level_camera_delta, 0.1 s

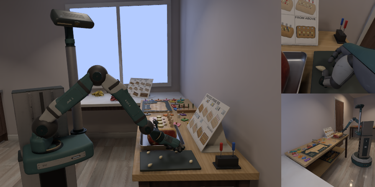R 176 525 1036, 25 83 50, 89 0 -45, 15, tips 17 26 107, 17 68 108, 6 43 74. Base. Camera 559, -1 19 98, 100 3 0

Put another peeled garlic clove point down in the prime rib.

R506517508501499499499t500500500i500499500m500500500 B500500500
